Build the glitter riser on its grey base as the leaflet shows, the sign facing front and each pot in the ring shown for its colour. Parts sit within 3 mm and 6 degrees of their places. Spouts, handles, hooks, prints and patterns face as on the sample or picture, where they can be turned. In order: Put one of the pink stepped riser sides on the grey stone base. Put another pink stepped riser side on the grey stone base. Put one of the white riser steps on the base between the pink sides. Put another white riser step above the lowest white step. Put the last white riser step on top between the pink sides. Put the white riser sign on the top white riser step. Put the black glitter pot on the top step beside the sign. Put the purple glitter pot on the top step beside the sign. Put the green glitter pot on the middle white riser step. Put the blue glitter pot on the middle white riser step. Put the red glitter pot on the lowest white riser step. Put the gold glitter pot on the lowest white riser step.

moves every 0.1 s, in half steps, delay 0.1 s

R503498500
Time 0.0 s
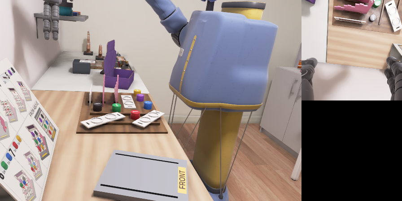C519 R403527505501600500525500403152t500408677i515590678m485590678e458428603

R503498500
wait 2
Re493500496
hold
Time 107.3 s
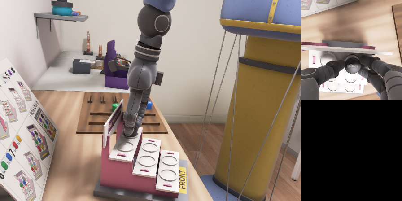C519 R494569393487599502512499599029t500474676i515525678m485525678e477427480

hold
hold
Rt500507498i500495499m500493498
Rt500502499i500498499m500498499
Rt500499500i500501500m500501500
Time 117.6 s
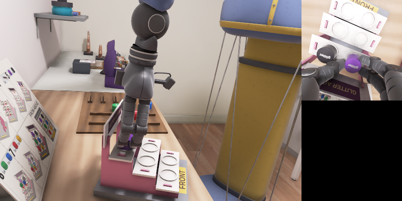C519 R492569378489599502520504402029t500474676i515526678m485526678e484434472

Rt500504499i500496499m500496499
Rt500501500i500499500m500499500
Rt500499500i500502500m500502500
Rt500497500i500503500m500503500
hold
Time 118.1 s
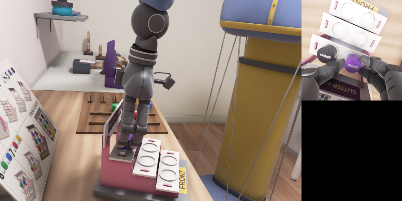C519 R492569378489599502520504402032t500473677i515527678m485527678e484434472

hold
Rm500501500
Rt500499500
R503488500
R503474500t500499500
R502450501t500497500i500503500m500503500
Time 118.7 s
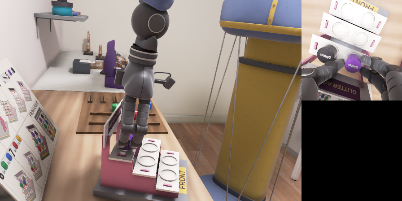C519 R492568378489599502520504402036t500470677i515529678m485529678e484433472

R502424504t500497500
R499406523e476440524
R495402549500498500500e461434548
R490424579500496500500e447444573
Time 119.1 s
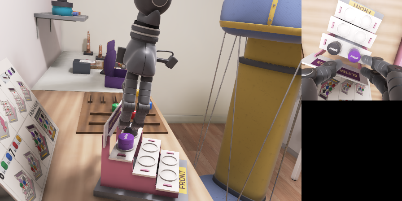C519 R492554380488599501520504402042t500467677i515531678m485532678e481424476

R486460604501496498500e440470586
R482494620501494498500e437490599
R479510620500494500500e440496602
R482524623501494498500e446506601
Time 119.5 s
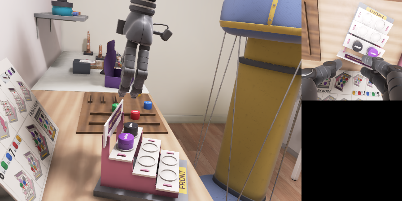C519 R489544400488599499523502403042t500467677i515532678m485532678e468415494

R484520619501494498500
R485520620501494498500
R484520622500494500500
R481520622500494500500e464510607
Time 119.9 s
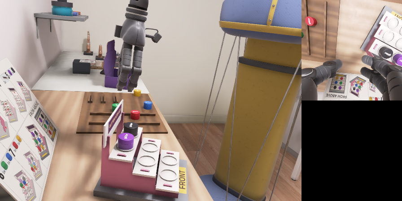C519 R485549426489599498528502404042t500467677i515532678m485532678e457416516

R482522623501494498500e470506607
R484520622501494498500e472510617
R484522622500494500500e477514623
R482522620500494500500e483514626
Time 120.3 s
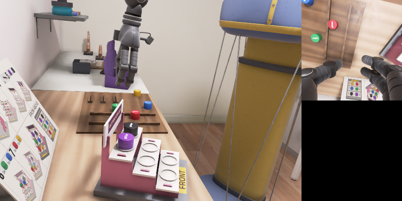C519 R480554452489599498532501405042t500467677i515532678m485532678e450417540

R482526620500494500500e488518625
R483530610500494500500e493522614
R487548600500496500500e498532599
R490566581500496500500e501538578
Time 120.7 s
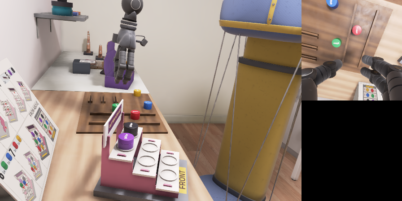C519 R476559477489599496537500407042t500467677i515532678m485532678e447420566

R494570559
R497572534e502554534
R500576521e506576527
R501566511500498500500
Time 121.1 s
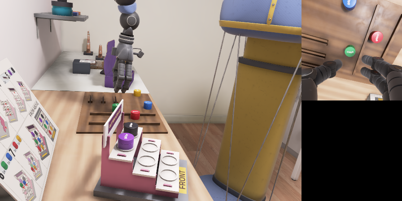C519 R474575490490599496538500408042t500467677i515532678m485532678e448429577

R502546504
R503522500
R504506501
R503498500
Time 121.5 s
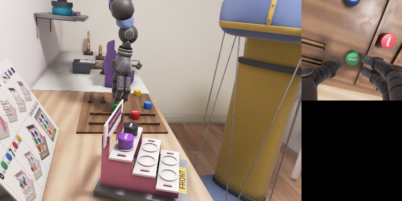C519 R474586492490599496539500408042t500467677i515532678m485532678e448439578

hold
hold
R502506501
R500516500
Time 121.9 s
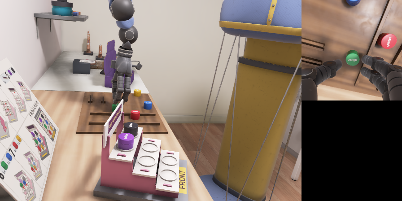C519 R474586492490599496539500408042t500467677i515532678m485532678e448439579

R500524500
R503526500
R504522501499500502500
R503516500t500504500i500496500m500495500
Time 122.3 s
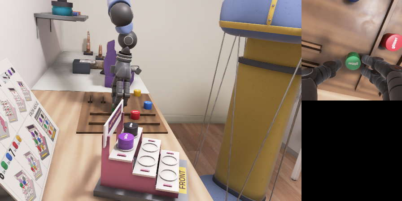C519 R474592492490599496539500408042t500467677i515532678m485532678e448442578

R503508500t500505500i500495500m500494500
Rt500505500
R503498500t500505500i500495500m500494500
Rt500505500i500495500m500494500
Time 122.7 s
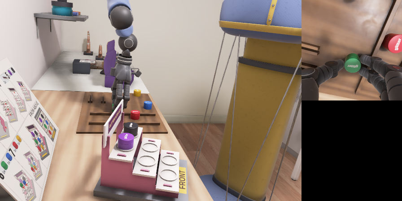C519 R474594492489599495539500408033t500471677i515527678m485527678e449444578

Rt500499500i500495500m500499500
Rt500503499i500498499m500498499
R503496500t500507498i500496499m500495498
R503482500t500510497i500496498m500493498e499488504
R503460500t500508498m500495499e498474509
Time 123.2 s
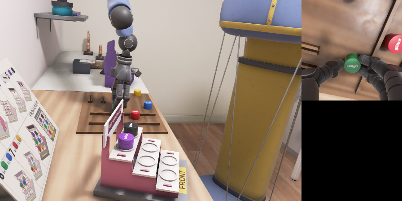C519 R474594492489599495539500408030t500472677i515525678m485525678e449444578

R504432493500502500500i500495498m500494498
R509412484
R515398462500504500500t500508498i500494499m500493498e496452483
R522400439500508500500t500509497m500493498e495450451
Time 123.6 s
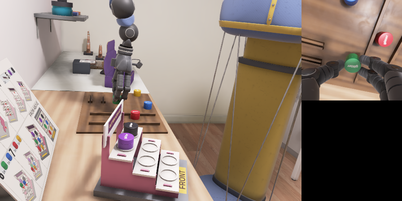C519 R474581491489599495538499408029t500473677i515525678m485525678e448437579

R528416413503512500500t500510497i500493498m500492498
R531436395503514500500
R535452384501514498500e502482382
R538460381500514500500t500510497e508486379
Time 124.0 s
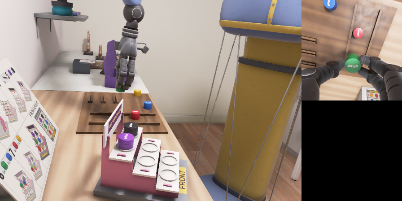C519 R479564474489599496531500405029t500473676i515525678m485525678e447428563

R539466383500514500500e513490379
R539464383500516500500e521490380
R540468381500516500500e526494382
R539466383500514500500e531494386
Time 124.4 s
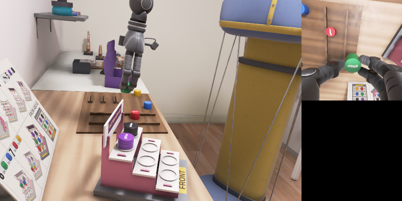C519 R486557449489599498520500402029t500473676i515525678m485525678e450425536

R538466381499514502500e537492391
R538468384499514502500e541498392
R539468385500514500500e548470391
R539460380499516502500e556452387
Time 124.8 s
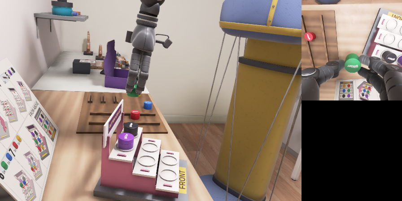C519 R494551424489599499510500400029t500473676i515525678m485525678e458423512

R539466383499516502500e561476391
R539470383499516502500e563498398
R536482386500514500500e571484398
R534500391500512500500e576484402
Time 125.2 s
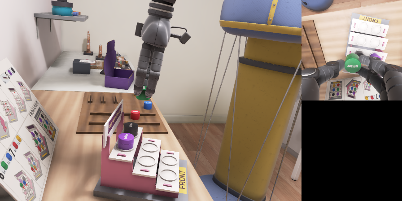C519 R501544398489599501498500400029t500473676i515525678m485525678e471416488

R529524409497510500500e566512419
R523552435497508503500
R515574462499506502500
R507584483
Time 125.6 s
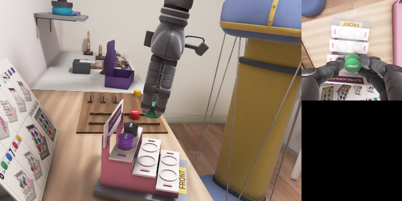C519 R507549379489599502490501401029t500474676i515525678m485525678e486418470

R503586497e515562483
R502580501
R502562501
R503542503e502548504
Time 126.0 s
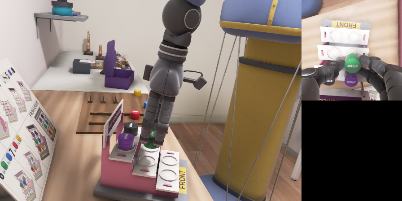C519 R508567376489599502489501401029t500474676i515525678m485525678e490430466

R503516500e500534503
Re500518503
hold
hold
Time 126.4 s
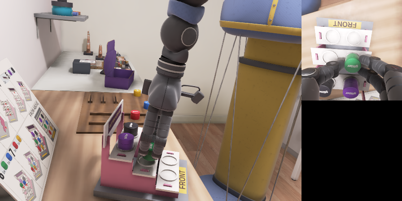C519 R508573376489599502489500401029t500474676i515525678m485525678e490436466

R499504502
R493510502
R494512500
R500508500
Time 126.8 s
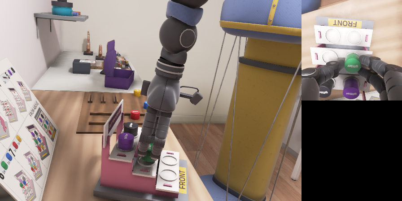C519 R507574376489599502489500401029t500474676i515525678m485525678e489437467

R503508500
R503506500
hold
hold
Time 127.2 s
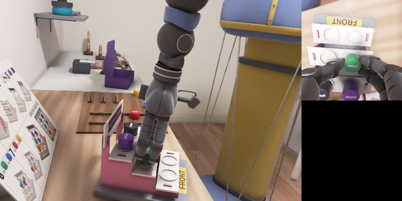C519 R506576376489599502489500401029t500474676i515525678m485525678e490439466

hold
Rt500505499i500496499m500496499
Rt500501500i500499500m500499500
Rt500498500i500502500m500502500
Rt500497500i500503500m500503500
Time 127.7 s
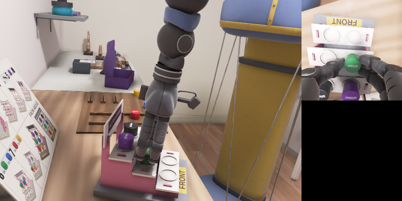C519 R506576376489599502489500401031t500472677i515526678m485526678e490439466

Rt500496500i500504500m500504500
hold
Rm500503500
hold
R502490501
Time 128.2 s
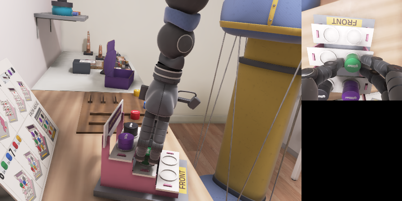C519 R506576376489599502489500401039t500468677i515530678m485530678e490439466

R502474501
R503448505t500498500i500502500m500502500
R504422514500496500500e484450510
R504418541503486500500
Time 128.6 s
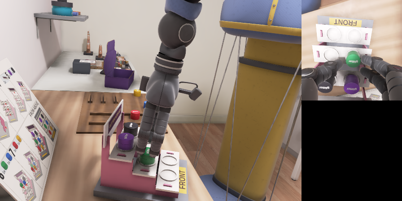C519 R506569377489599501489500401041t500467677i515531678m485531678e488436468

R504434581505474497500
R502466610508466497500
R501496620508462497500e444474570
R502518625510460495500e451486568
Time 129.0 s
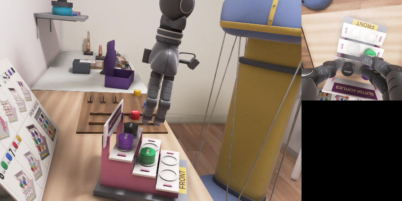C519 R507558394489599502509503400043t500466677i515532678m485532679e478424479

R502524625510458495500e452494570
R504528626510458495500e456500568
R504522623508460494500
R505532627508460494500
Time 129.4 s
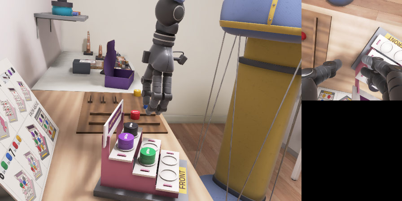C519 R507563421492600504538507408043t500466677i515532678m485532679e468420494

R502528625508460494500
R502526625508460494500e466504572
R502526625508460494500e469500571
R504526623508460494500e471506573
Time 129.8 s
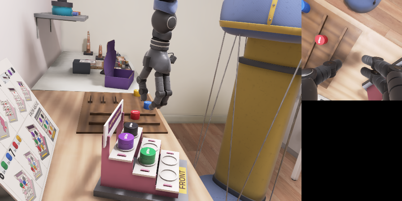C519 R507570448494600507564509424043t500466677i515532678m485532679e459421510

R504524623508460494500e472508574
R502524625505460494500e474510578
R502526625505460494500e476510582
R502526625507460492500e477512587
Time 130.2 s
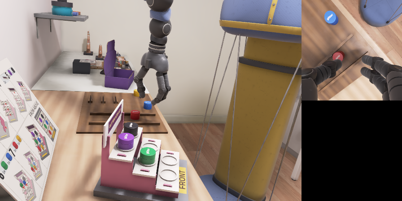C519 R507576474496599509584508446043t500466677i515532678m485532679e453422525

R502526622507460492500e480514586
R503528612505464494500e481534598
R505528597502468494500e484566624
R502524574504476495500e489578618
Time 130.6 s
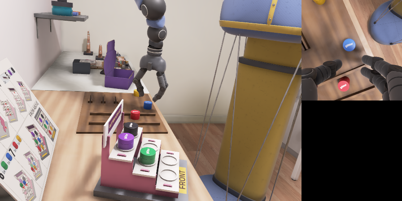C519 R507582499499599512596505472043t500466677i515532678m485532679e449426544

R502522547503486497500e497570591
R501514520503494500500e499544550
R503504505502498501500
hold
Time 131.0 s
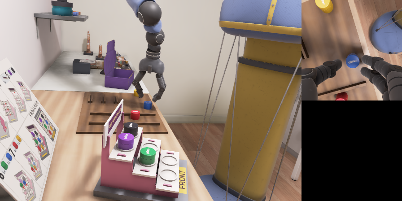C519 R507586508500599513598503481043t500466677i515532678m485532679e448439562

hold
R502498501
hold
hold
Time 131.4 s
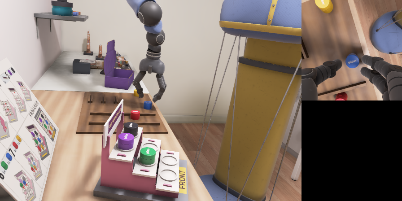C519 R507586508499599513598503481043t500466677i515532678m485532679e448440563

R500498500
hold
R503498500
hold
hold
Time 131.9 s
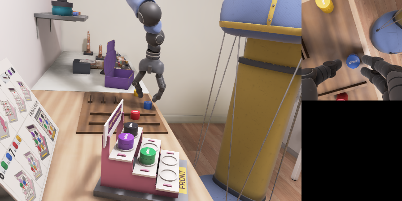C519 R507586508499599513598503481043t500466677i515532678m485532679e448440563

R503506500e501514514
R503516500500498500500e503528518
R502524501e504540525
R502528501500500500500e504536520
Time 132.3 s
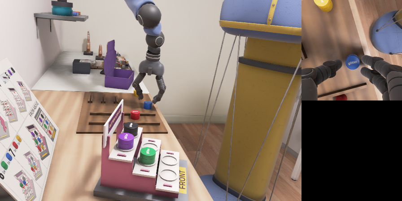C519 R507589508499599513598503482043t500466677i515532678m485532679e448443564

R503522500
R504516498t500505500i500495500m500495500
R503508500t500506500m500494500
Rt500506500i500495500
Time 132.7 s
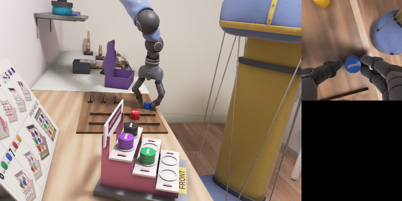C519 R507594508500599513598503482039t500468677i515530678m485530679e449448565

Rt500506500i500495500m500494500
R503498500t500506500i500495500m500494500
Rt500501500i500495500m500499500
Rt500504498i500498499m500497498
R503496500t500508497i500496498m500494498
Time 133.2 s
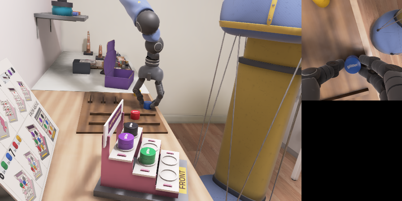C519 R507594508500599513598503482031t500472678i515525679m485526679e449449565

R503482500t500512496i500493497m500491497
R503468500
R503462500
R503466500
